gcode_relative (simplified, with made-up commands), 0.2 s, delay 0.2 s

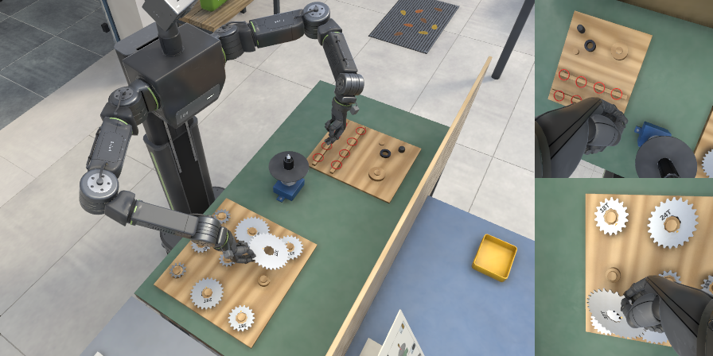R 577 -211 116, 46 81 -37, -14 -34 -93, 0, tips 18 55 92, 17 65 106, 3 65 106, -8 27 57, -17 28 51. L 491 223 198, -25 -78 -57, -18 -54 82, 0, tips 20 -62 87, 18 -69 106, 3 -70 105, -8 -27 57, -17 -29 51. Base. Camera 1067 -626 1259, -45 44 -78, 74 67 -4

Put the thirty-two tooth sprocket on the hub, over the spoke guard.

T1 G91 G1 X-22.8 Y34.3 Z23.0 A2.3 B-2.2 C-4.4 S0.0
T2 G91 G1 X0.0 Y0.0 Z0.0 A0.0 B0.0 C0.0 S0.3
